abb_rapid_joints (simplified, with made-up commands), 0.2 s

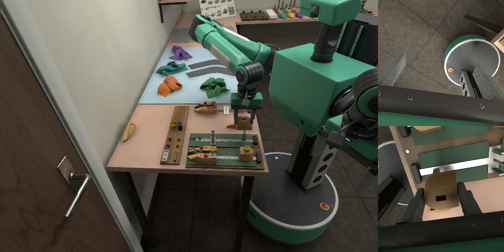R joints 120 17 -98 117 -64 80 32, 399 15 934, 0 -1 -100, 89 -46 1, 51. L joints 149 73 -114 117 120 -112 46, 398 400 1058, 0 0 -100, 0 -100 0, 110. Torso joints 454. Base. Camera 828 599 1492, -25 -74 -63, -93 37 -7
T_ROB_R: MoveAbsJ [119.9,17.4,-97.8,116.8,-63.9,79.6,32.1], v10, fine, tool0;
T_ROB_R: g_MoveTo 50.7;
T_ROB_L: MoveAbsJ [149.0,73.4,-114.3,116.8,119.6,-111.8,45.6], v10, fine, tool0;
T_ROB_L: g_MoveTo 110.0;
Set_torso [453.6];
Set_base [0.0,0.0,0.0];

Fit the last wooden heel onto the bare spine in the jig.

T_ROB_R: MoveAbsJ [119.3,16.1,-98.1,116.8,-64.7,78.6,33.3], v80, fine, tool0;
T_ROB_R: g_MoveTo 40.8;
T_ROB_L: MoveAbsJ [149.0,73.4,-114.3,116.8,119.6,-111.7,45.7], v10, fine, tool0;
Set_base [-0.1,0.0,0.0];
